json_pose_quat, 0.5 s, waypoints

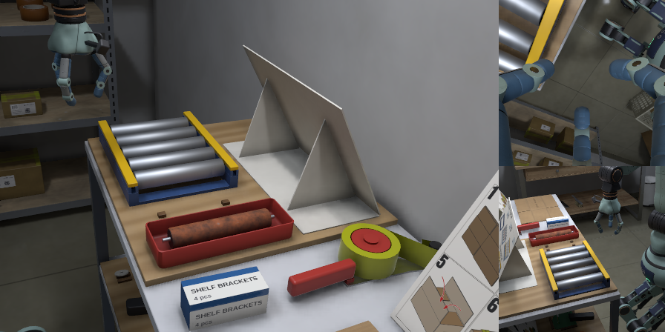R 302 94 210, 1 -1 -100, -100 0 -1, 60, tips 0 -38 147, 33 19 147, -33 19 147. Base. Camera 182 -938 596, 41 78 -48, 90 -43 7
{"arm": {"position": [0.302, 0.094, 0.210], "rotation": [0.000, -0.706, 0.708, -0.004], "gripper": 0.060, "thumb": [0.000, -0.038, 0.147], "index": [0.033, 0.019, 0.147], "middle": [-0.033, 0.019, 0.147]}, "base": [0.000, 0.000, 0.000]}

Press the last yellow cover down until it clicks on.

{"done": true}
